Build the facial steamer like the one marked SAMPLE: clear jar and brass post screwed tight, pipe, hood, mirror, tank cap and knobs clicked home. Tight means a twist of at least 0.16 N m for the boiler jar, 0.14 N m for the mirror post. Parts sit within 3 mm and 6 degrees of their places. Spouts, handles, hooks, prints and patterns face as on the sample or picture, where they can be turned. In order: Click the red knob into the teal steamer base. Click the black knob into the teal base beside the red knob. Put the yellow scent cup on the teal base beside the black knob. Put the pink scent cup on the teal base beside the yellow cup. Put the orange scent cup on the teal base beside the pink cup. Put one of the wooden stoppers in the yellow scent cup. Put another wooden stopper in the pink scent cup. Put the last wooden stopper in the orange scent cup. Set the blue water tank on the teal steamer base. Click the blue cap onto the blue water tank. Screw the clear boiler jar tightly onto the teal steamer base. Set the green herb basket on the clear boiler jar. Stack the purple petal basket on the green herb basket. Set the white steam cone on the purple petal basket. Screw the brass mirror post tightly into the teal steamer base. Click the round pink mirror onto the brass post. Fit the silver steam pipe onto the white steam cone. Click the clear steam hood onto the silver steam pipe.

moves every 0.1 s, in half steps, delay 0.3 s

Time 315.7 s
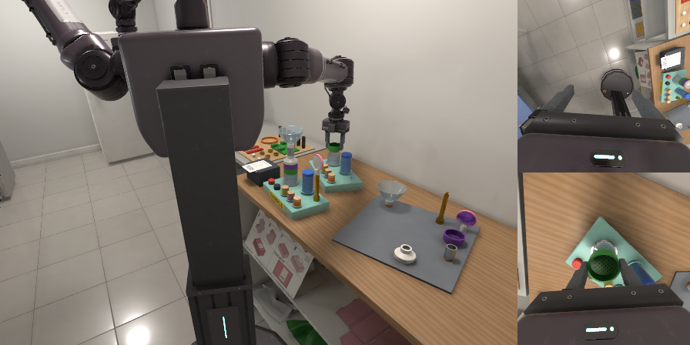C526 R579639583500600500579500439056e562546515 L386545546500600500599500512110e362475474

hold
R496496495
hold
hold
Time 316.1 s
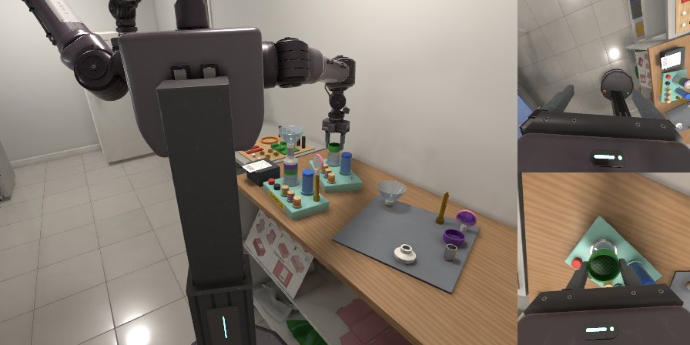C526 R579639582500600500579500439056e563546514 L386545546500600500599500512110e362475474

R496504495
R497512493
R497514493
R498512496
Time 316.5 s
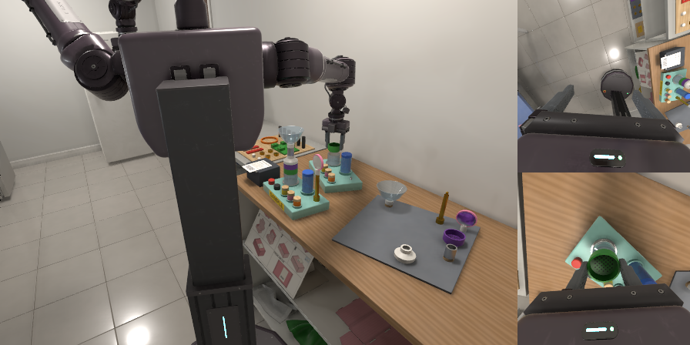C526 R579640582500600500579500439056e563546514 L386545546500600500599500512110e362475474

R496512495
R497514493
hold
R498500496
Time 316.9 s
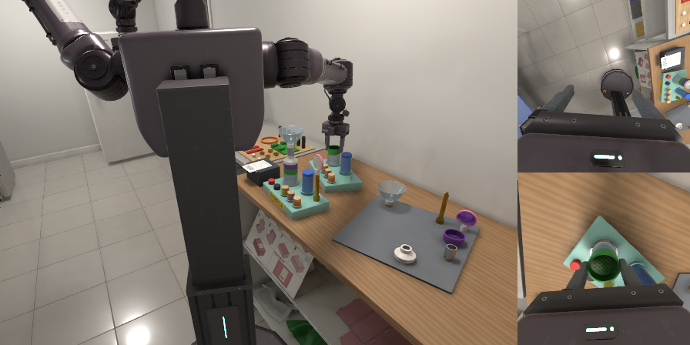C526 R579643582500600500579500439056e561548515 L386545546500600500599500512110e362475474

hold
hold
R499498494500500500516
hold
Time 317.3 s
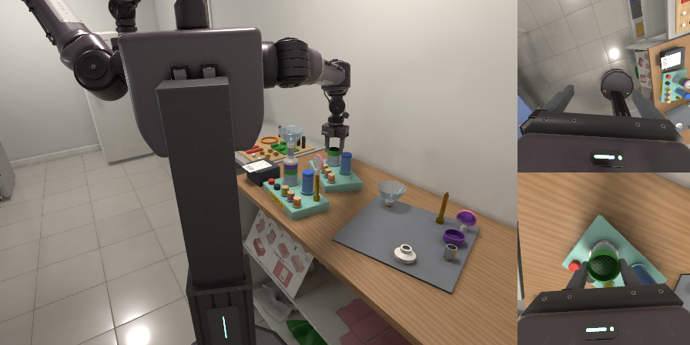C526 R579645582500600500579500439056e560549516 L386545546500600500599500512110e362475474

hold
hold
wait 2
R496496495
R496484495
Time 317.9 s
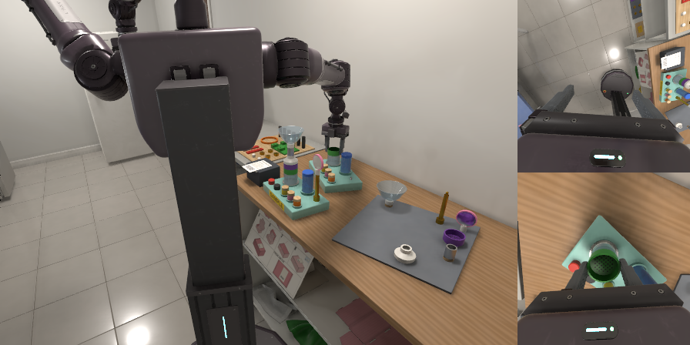C526 R579645582500600500579500439071e560549516 L386545546500600500599500512110e362475474

R496472495
R497462493
R497458489
R504452467
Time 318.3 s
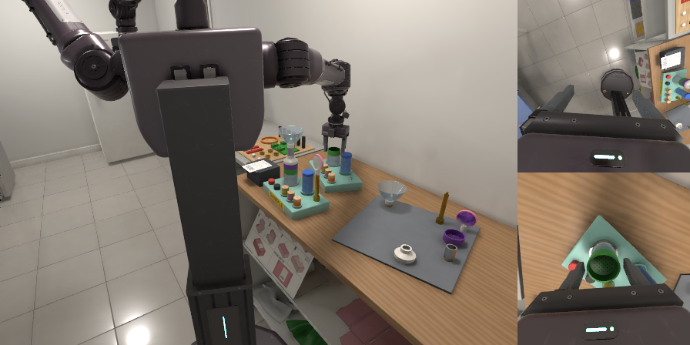C526 R579643583500600500579500439072e562547515 L386545546500600500599500512110e362475474

R512452439
R520468411500498500500
R522488396
R525498391
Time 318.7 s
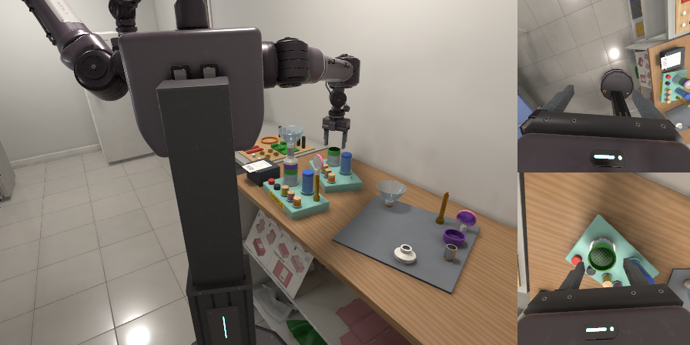C526 R580634578501600500579500439072e573543505 L386545546500600500599500512110e362475474

R525500391499498502500
R526500394
R529502393500498500500
R531508392500498500500
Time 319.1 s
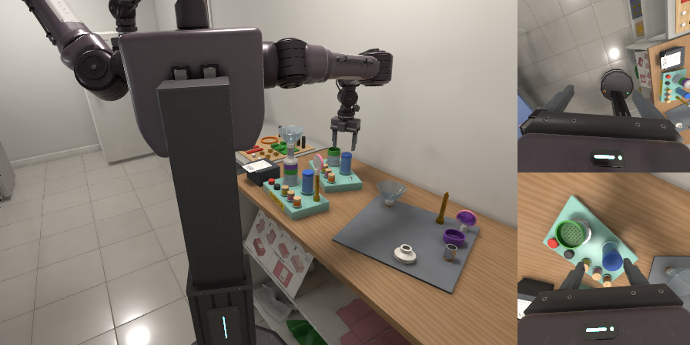C526 R586632556501600500580499440072e587537484 L386545545500600500599500512110e362475474

R533512393501498503500e513460426
R537514396e507466431
R540514398500498500500e501466437
R542514399e497466440
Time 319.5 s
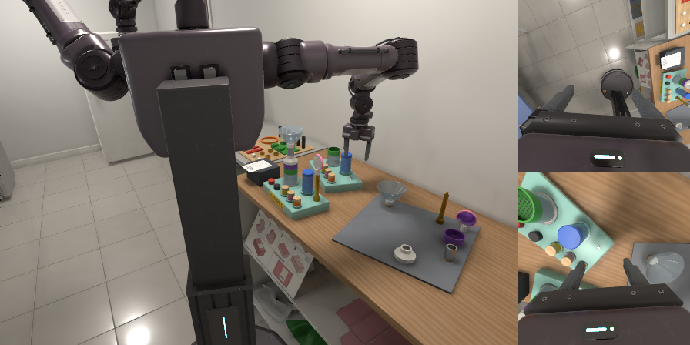C526 R593633533500600500581500441072e591528465 L386545546500600500599500512110e362476474

R543516397500498500500
R547514402500498500500
R549514401500498500500
R553514403500498500500
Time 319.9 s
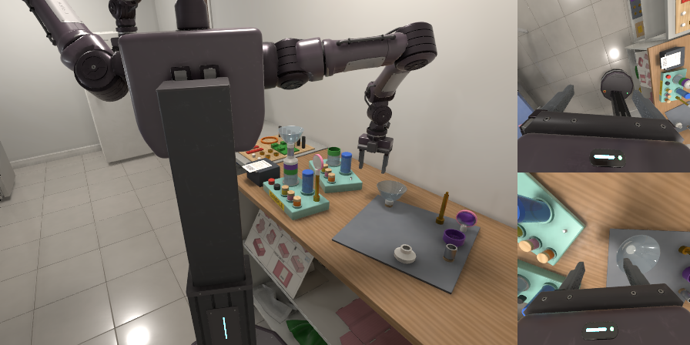C526 R602637511500600500582500442072e591520451 L386545546500600500599500512110e362476474

R555514404500498500500
R556516405500498500500
R558518407e497498486
R558524411500498500500e501512494
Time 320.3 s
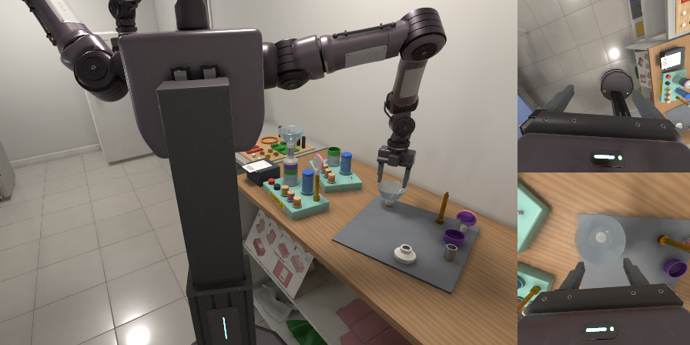C526 R613640490500600500583500444072e589514444 L386545546500600500599500512110e362476474

R558532414
R560536415
R559536416501498498500
R555534423
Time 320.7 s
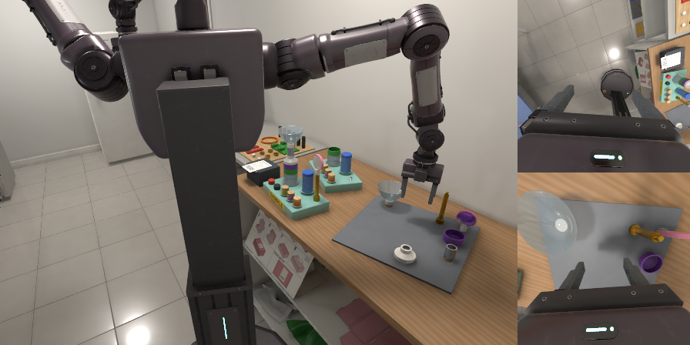C526 R627646470499600500583501445072e589516443 L386545546500600500599500512110e362476474

R553526434499500497500e509540531
R554506458498498492500e507522554
R539496482499498490500e505516571
R506506487500500500500e502528572
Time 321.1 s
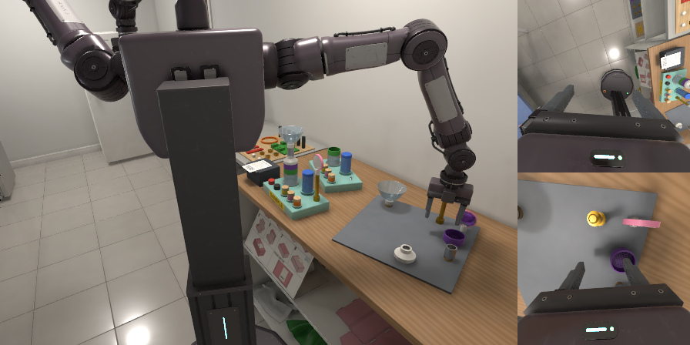C526 R640654453500600501584501446072e591524448 L386545546500600500599500512110e362476474

R477516484502500508500e500536549
R480508487e499520521
R492500495502502501500e500504504
hold
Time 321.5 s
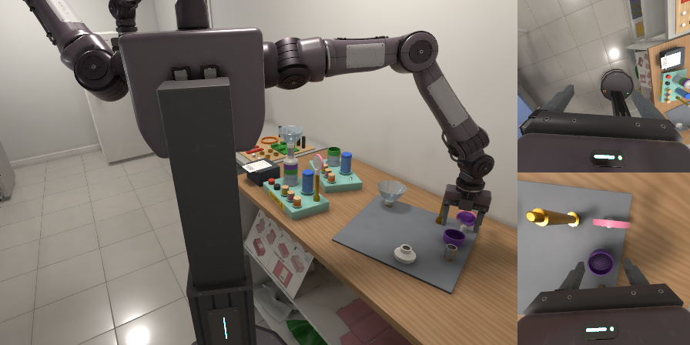C526 R645655448501600499585498447072e592530461 L386545546500600500599500512110e362476474

R498498499500500500500
R498498499
hold
hold
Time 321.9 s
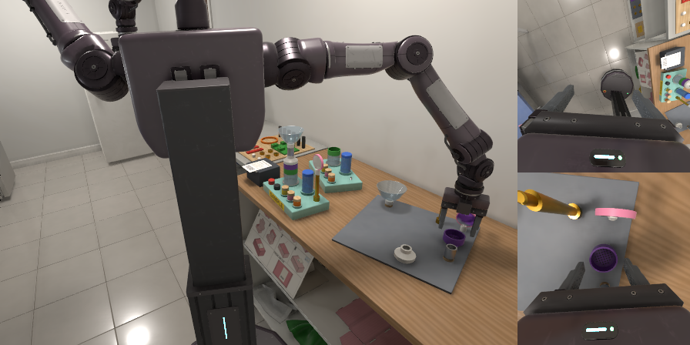C526 R644656447500600500584500446072e592530462 L386545545500600500599500512110e362476474

hold
R500498500
hold
hold
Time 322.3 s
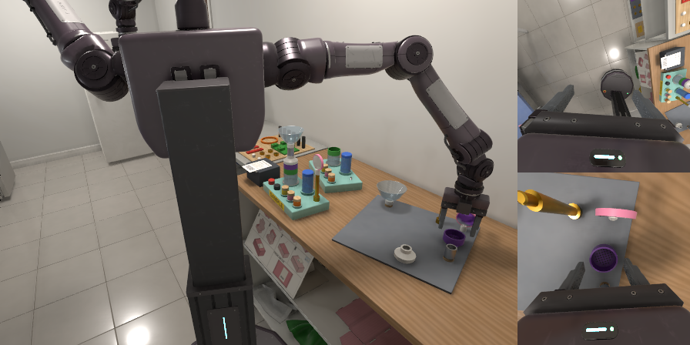C526 R644656447500600500584500446072e592530462 L386545546500600500599500512110e362476474

hold
R498516499
R498534499
R497536501
R498526496
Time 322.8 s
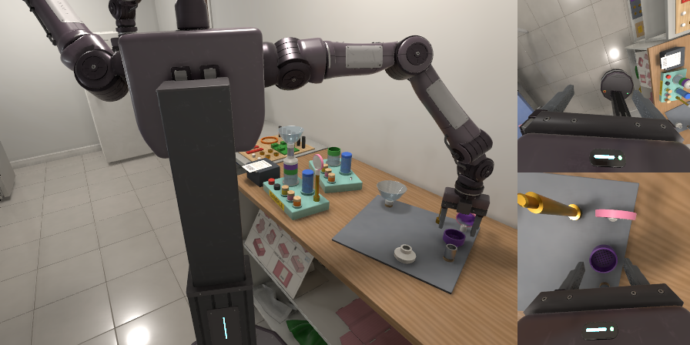C526 R644656447500600500584500446072e592533463 L386545546500600500599500512110e362476474

R498514496
hold
hold
hold
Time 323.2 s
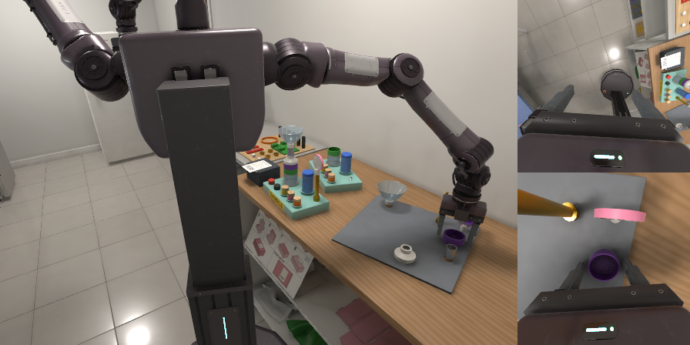C526 R644664448500600500584500446072e590543467 L386545546500600500599500512110e362476474

R498498499500500500460
R498498499500500500460
R498498499500500500460
hold
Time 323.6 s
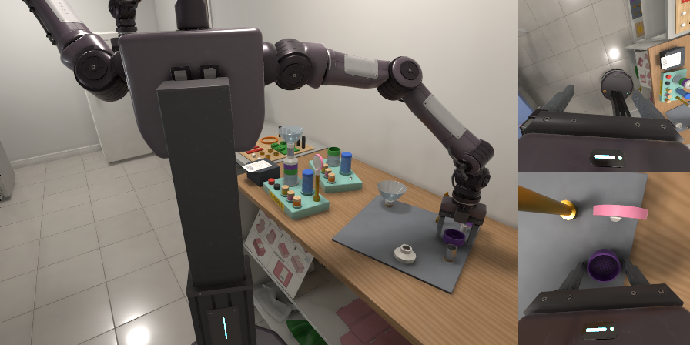C526 R644664447500600500584500446072e590543467 L386545546500600500599500512110e362476474

hold
R498498496501500498460
R499496497501500498490
R498484499500500500490
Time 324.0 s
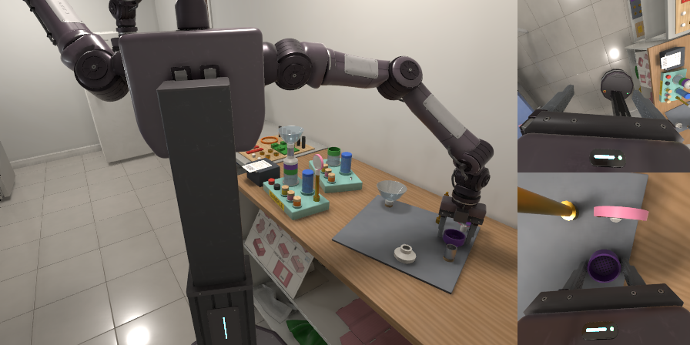C526 R644664448500600500584500446056e590543467 L386545546500600500599500512110e362476474

R497470501500500500490
R491458515e512412470
R479448534e504400463 Le502500504
R467440557
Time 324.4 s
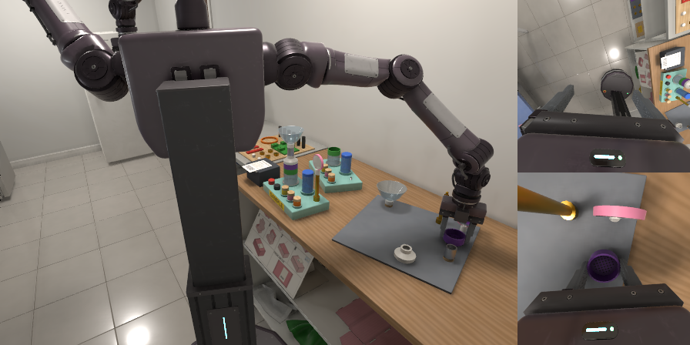C526 R644662448500600500584500446056e591537466 L386545546500600500599500512110e362476474

R462436573
R460438583
R461440582
R459452585
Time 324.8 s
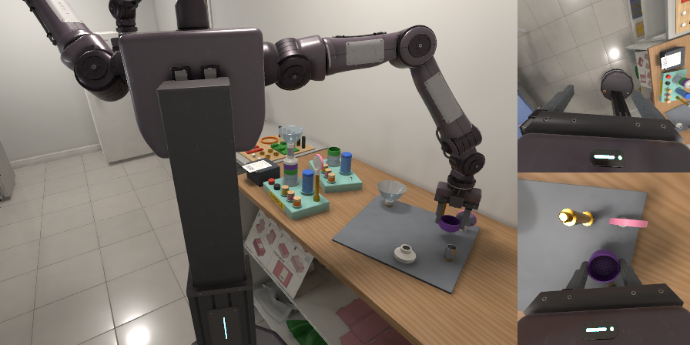C526 R639650457501600500584500446056e591516458 L386545545500600500599500512110e362476474

R457468589
R453480591
R452484593
R453486595
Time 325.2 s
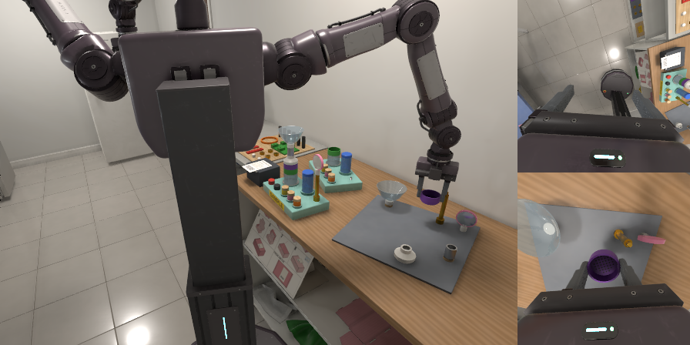C526 R630639476500600500584500446056e588506457 L386545546500600500599500512110e362476474

R451486594
R454486594
R454486594
R452486593
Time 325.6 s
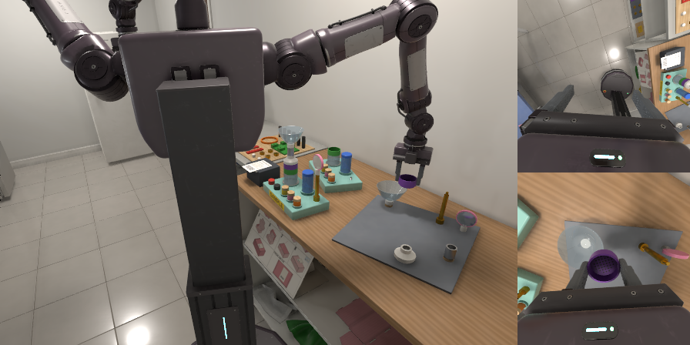C526 R620636497500600500584500446056e589508459 L386545546500600500599500512110e362476474

R451484594
R453484595
R454486594
R454488594
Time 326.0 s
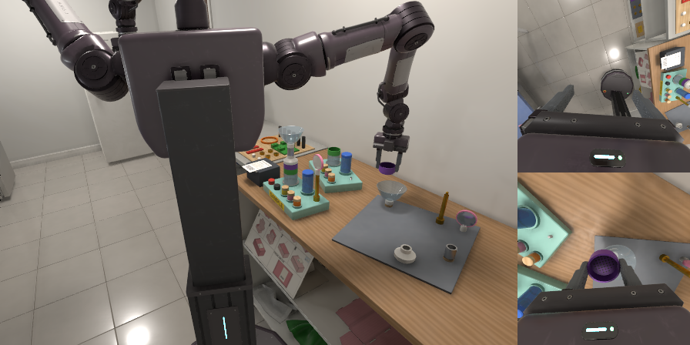C526 R610633518500600500584500446056e590516464 L386545546500600500599500512110e362476474

R454488594
R452490593
R450494592
R451498590e457548589
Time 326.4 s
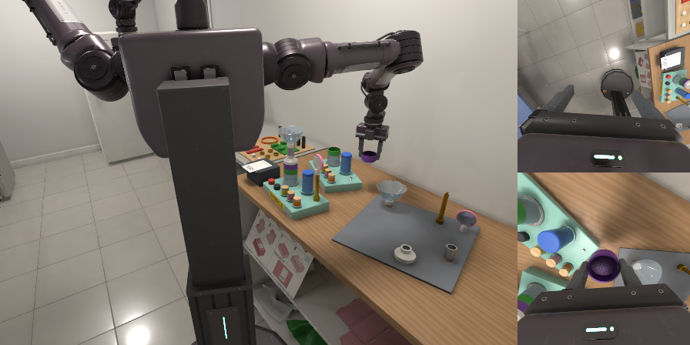C526 R600630540500600500584500446056e590536473 L386545546500600500599500512110e362476474

R453498586e455514592
R456496586e449504593
R456502586e437500598
R461508577e430498593
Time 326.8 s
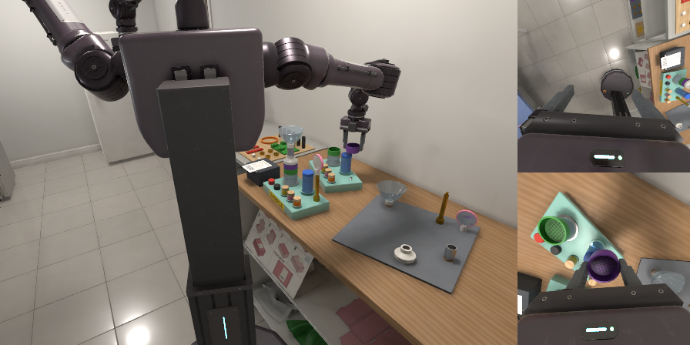C526 R590630560500600500584500446056e581547491 L386545546500600500599500512110e362475474

R470512559
R481514535
R488510516
R495504504
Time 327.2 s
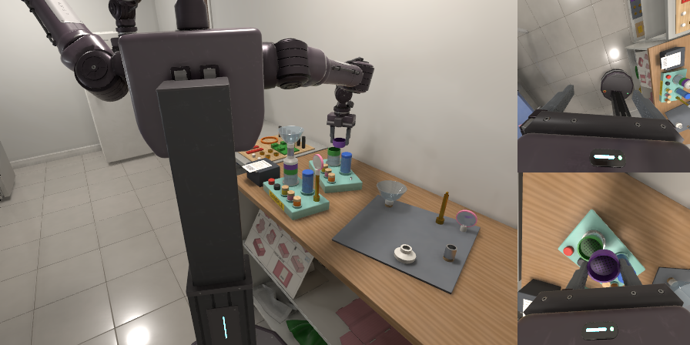C526 R581631578500600499584500446056e568547509 L386545546500600500599500512110e362475474

hold
hold
hold
hold
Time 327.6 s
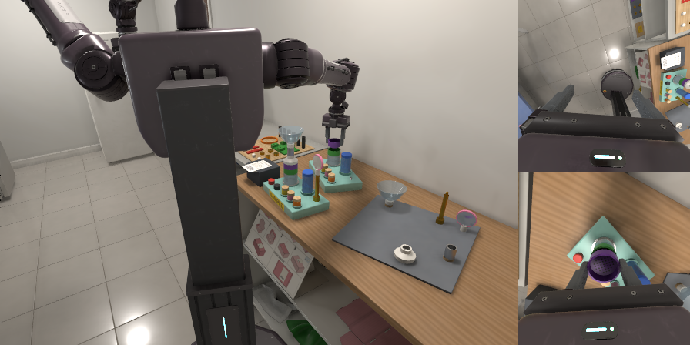C526 R579634583500600500584500446056e564548513 L386545546500600500599500512110e362475473

hold
R496498495
R495496492
R495496492
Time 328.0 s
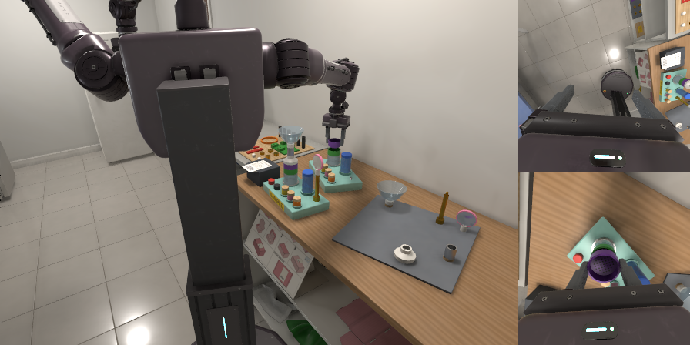C526 R579634583500600500584500446056e564548513 L386545546500600500599500512110e362476474

hold
hold
hold
R498504496
